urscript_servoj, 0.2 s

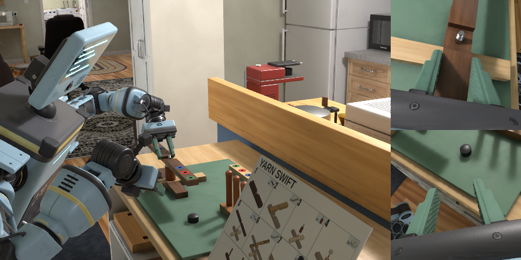R joints 89 64 -33 123 -73 72 -15, 460 -201 176, 26 72 -65, 94 -35 0, 44. L joints 129 87 -92 127 -61 51 -35, 438 263 109, 30 -69 -65, -92 -40 0, 36. Torso joints 346. Base. Camera 664 -1414 682, -7 96 -28, 100 6 -3
servoj([1.5598, 1.1202, -0.5765, 2.1541, -1.2774, 1.2578, -0.2533]) # right
rq_move(153) # right
servoj([2.2508, 1.5160, -1.6114, 2.2170, -1.0627, 0.8869, -0.6037]) # left
rq_move(172) # left
set_torso([0.346])
set_base([0.000, 0.000, 0.0000])

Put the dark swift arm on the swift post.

servoj([2.2496, 1.5121, -1.6128, 2.2183, -1.0690, 0.8902, -0.5944]) # left
rq_move(140) # left
set_base([0.000, 0.000, 0.0001])
